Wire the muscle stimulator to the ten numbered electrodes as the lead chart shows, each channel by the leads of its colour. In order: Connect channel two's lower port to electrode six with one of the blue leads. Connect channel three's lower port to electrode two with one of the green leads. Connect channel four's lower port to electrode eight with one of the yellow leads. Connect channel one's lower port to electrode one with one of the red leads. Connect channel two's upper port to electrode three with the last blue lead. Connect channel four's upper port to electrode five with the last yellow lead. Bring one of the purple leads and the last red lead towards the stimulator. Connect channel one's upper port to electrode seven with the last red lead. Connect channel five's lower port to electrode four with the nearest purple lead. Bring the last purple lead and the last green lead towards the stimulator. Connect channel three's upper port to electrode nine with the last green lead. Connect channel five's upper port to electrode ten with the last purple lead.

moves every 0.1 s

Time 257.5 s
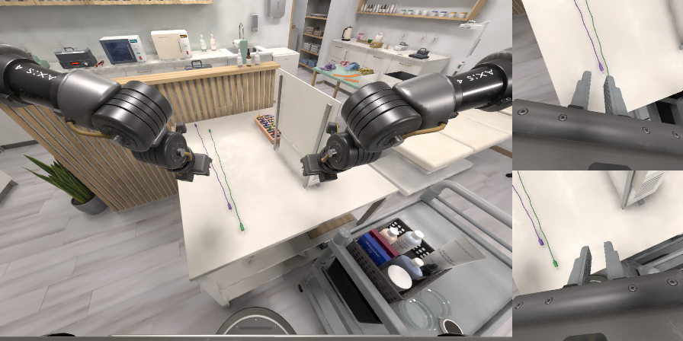C545 R543598342492585552599500515021e602513309 L458598342507585552599500487021e400510308 E500545

hold
hold
hold
hold
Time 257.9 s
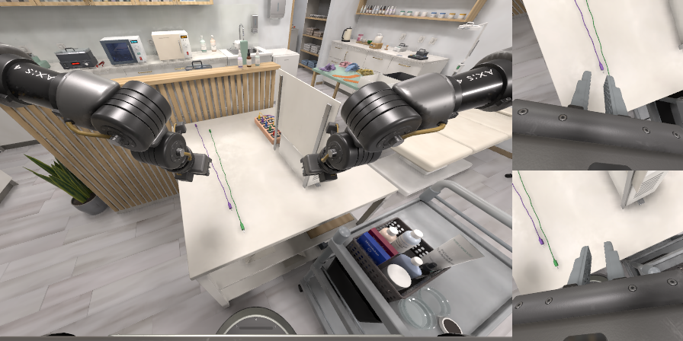C545 R543598342492585553599500514021e602513310 L458597342507585552599500487021e400510308 E500545

R500500501
hold
hold
hold
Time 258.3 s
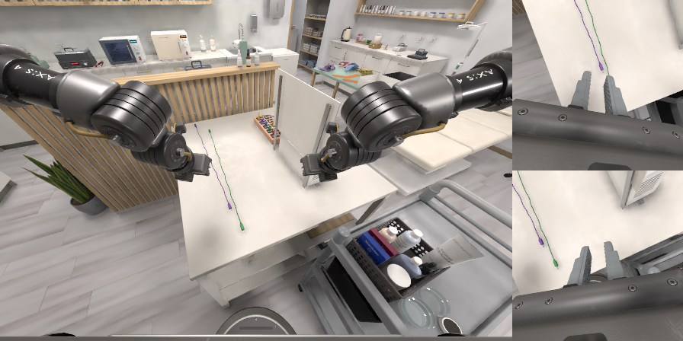C545 R543598342492585553599500514021e602513310 L458598342507585552599500487021e400510308 E500545

hold
L503511505499499500500 B500500500
L505523511497497500500
L508535516494495499500
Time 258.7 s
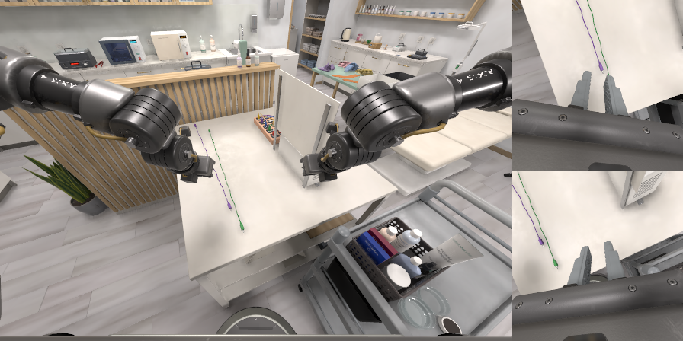C545 R543598342492585553599500514021e602513310 L459604345505586550599500489021e401514311 E500545

L509542519491494498500
L510547519489492498500
L510548519487490498500e519533517
L510547517486489498500
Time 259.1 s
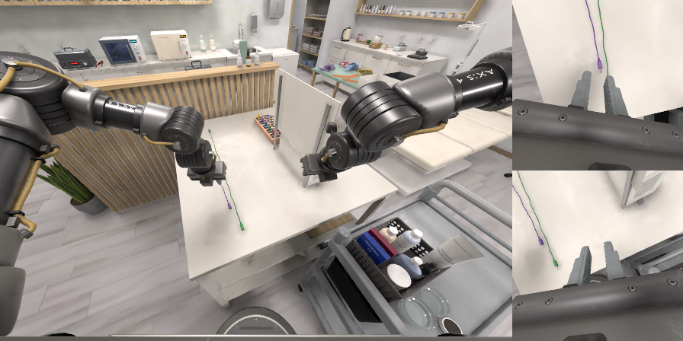C545 R543597342492585553599500514021e602513309 L463623353502594535600496503021e408528319 E500545

L509542515486488498500
L508538512485488497500
L507535511485488497500
L506534510485488497500
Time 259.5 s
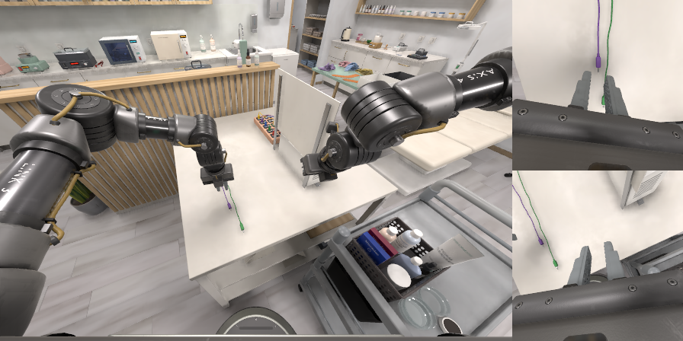C545 R543597342492585553599500514021e602513309 L466639358502599513598495521021e416541323 E500545

L506533508485488498500
L505531506486489498500
L505529504487489498500
L503526501489491498500
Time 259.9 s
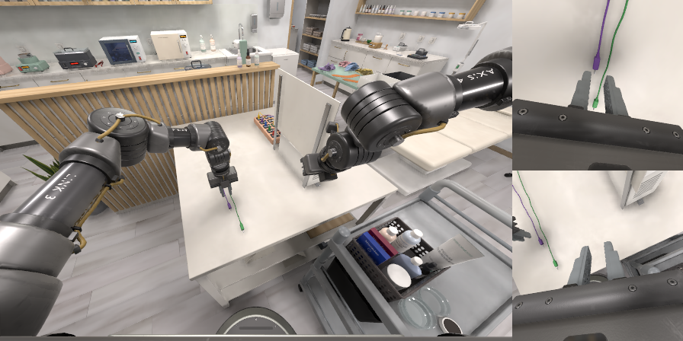C545 R543597342492585553599500514021e602513309 L469652360504600493593499537021e426554326 E500545

L502521500491493498500
L501512500495496499500
L500504500
hold
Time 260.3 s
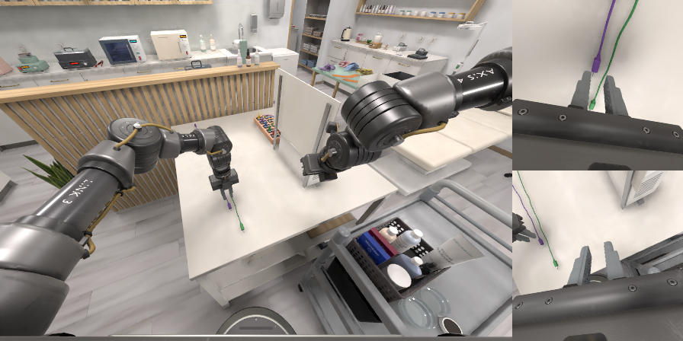C545 R543597342492585553599500514021e602513309 L469657360506599487591500542021e431560326 E500545

hold
hold
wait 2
L501500501
hold
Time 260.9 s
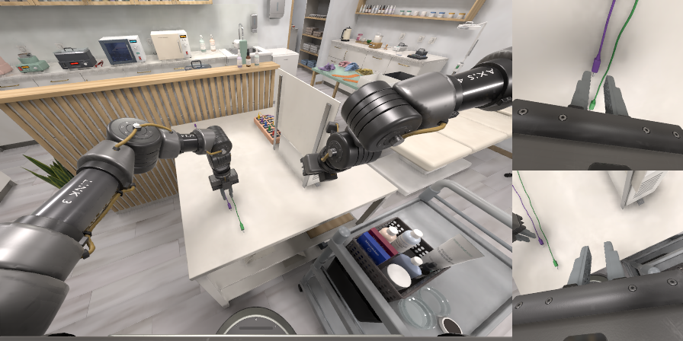C545 R543597342492585553599500514021e602513309 L469657361506599487591500542021e431560326 E500545

hold
hold
L500510497
L499521495500501500500
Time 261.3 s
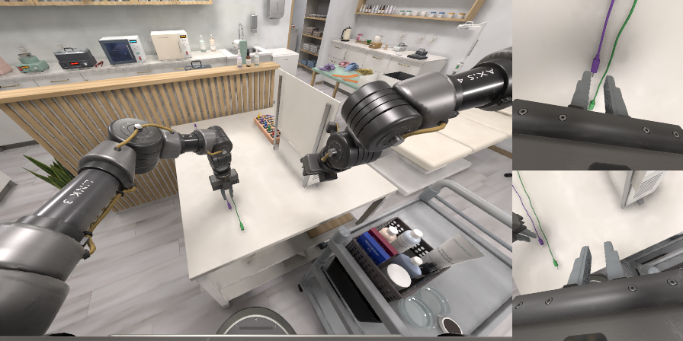C545 R543597342492585553599500514021e602513310 L469658360506599487591500542021e431561326 E500545

L499525495
L500522497
L501519497
L501515497
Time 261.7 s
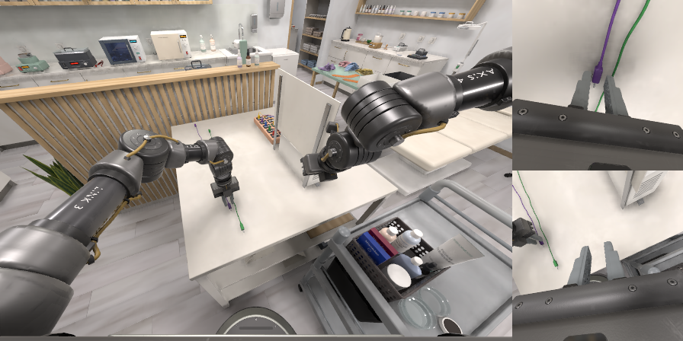C545 R543597342492585553599500514021e602513309 L469668359506599487591500541021e433567325 E500545

L501510498
L501507499
hold
L500501500
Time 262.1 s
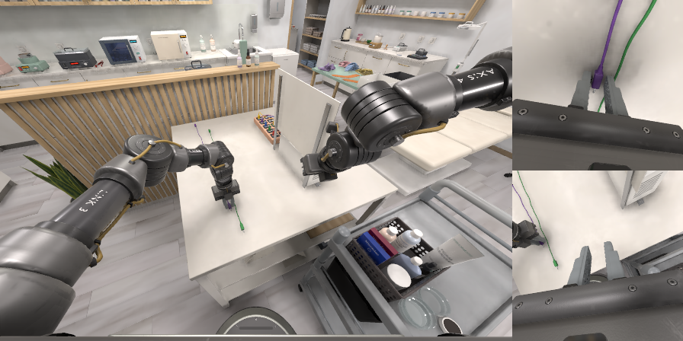C545 R543597342492585553599500514021e602513309 L469671358506599487591500541021e434570325 E500545

hold
L500500500500500500479
hold
hold
hold
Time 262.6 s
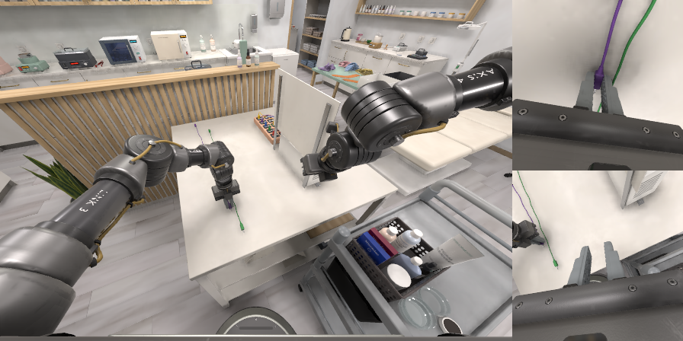C545 R543597342492585553599500514021e602513309 L470671358506599487591500541012e434570325 E500545

hold
hold
R495504498e492496502 L499493499
R486511496499500500500e477493506 L499482499
R475520493499499499500e464499514 L500469500502500499500
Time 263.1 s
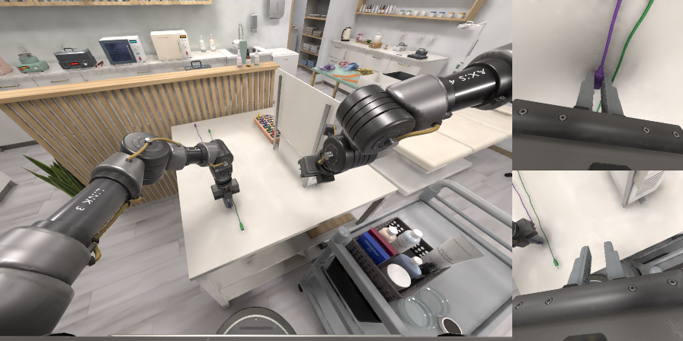C545 R540600341492585552599500514021e598511311 L469668358506599487591500541012e432567325 E500545

R466527491498498499500e455509520 L499459498505500498500e473467503
R460533490497498499500 L498450497507500497500e466461499
R458535489496498499500 L498446496508500497500e466460497
R458537488495497499500 L499445496509500497500
